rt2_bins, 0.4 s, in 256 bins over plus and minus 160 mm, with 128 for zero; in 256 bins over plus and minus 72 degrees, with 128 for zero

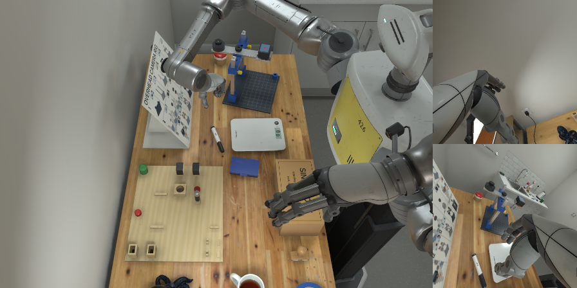R 446 -375 249, -2 -1 -100, -72 -70 3, 53, tips 13 16 134, 25 85 136, 7 85 136, -11 43 71. L 384 288 658, 49 4 -87, -87 -1 -49, 104, tips 9 10 133, 25 -112 135, 6 -113 135, -11 -113 131. Base. Camera 571 540 1229, -9 -58 -81, -99 16 0

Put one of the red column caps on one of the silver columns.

0 173 170 99 128 128 157 125 128 128 128 128 128 128 128 128 128 128 128 128 128 128 128 128 128 128 0 128 128 128 128 128 128 128 128 128 128 128 128 128 128 128
